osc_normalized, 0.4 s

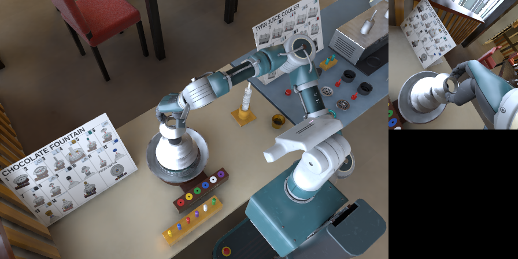R 489 119 341, 0 0 -100, 87 50 0, 45, tips 15 17 124, 24 76 125, 6 77 125, -10 43 56, -22 42 50. Base. Camera -21 362 1222, 43 -28 -86, -59 -81 -3

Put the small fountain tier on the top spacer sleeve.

[-0.002, 0.007, -0.128, -0.016, -0.008, -0.001, 0.38, 0.000, 0.000, 0.000, 0.000, 0.000, 0.000, 0.000, 0.000, 0.000, 0.000, 0.000, 0.000, 0.000, 0.000, 0.000, 0.000, 0.000, 0.000]
